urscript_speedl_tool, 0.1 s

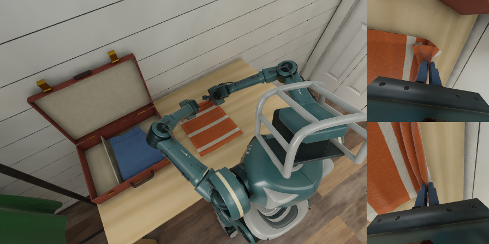R 88 947 773, -26 85 46, -42 -53 74, 6. L -81 947 682, -26 85 46, -41 -53 74, 7. Base. Camera 1006, -8 84 54, 100 9 0

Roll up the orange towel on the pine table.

speedl(in_tool([0.005, -0.047, -0.016, -0.40, 0.04, 0.02]), a=5) # right
rq_move(246) # right
speedl(in_tool([-0.001, -0.050, -0.005, -0.32, 0.02, 0.01]), a=5) # left
rq_move(242) # left
set_base([0.000, 0.000, 0.00])
